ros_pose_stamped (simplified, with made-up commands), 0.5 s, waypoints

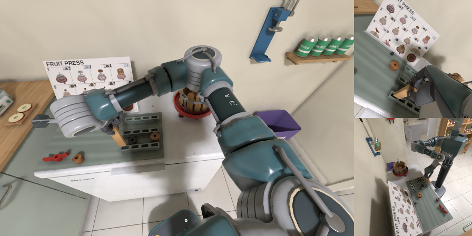R 485 48 182, 0 0 -100, 94 -35 -1, 7, tips 15 34 124, 24 56 127, 7 56 125, -10 40 62, -21 38 55. Base. Camera 122 -37 595, 56 -29 -77, -46 -89 0
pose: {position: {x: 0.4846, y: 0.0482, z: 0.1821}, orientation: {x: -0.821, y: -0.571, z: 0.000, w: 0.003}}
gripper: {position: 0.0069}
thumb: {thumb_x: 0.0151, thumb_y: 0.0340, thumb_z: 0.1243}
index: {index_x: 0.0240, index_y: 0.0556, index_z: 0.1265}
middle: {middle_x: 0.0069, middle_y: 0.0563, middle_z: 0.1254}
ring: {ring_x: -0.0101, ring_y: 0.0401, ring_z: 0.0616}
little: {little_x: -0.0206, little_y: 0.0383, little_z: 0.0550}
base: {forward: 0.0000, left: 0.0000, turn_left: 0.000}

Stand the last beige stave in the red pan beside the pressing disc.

pose: {position: {x: 0.5206, y: -0.1082, z: 0.2275}, orientation: {x: -0.934, y: -0.358, z: -0.006, w: 0.000}}
gripper: {position: 0.0000}
thumb: {thumb_x: 0.0176, thumb_y: 0.0520, thumb_z: 0.1182}
index: {index_x: 0.0218, index_y: 0.0461, index_z: 0.1232}
middle: {middle_x: 0.0060, middle_y: 0.0477, middle_z: 0.1215}
ring: {ring_x: -0.0103, ring_y: 0.0403, ring_z: 0.0616}
little: {little_x: -0.0200, little_y: 0.0380, little_z: 0.0550}
base: {forward: 0.0000, left: 0.0001, turn_left: 0.000}
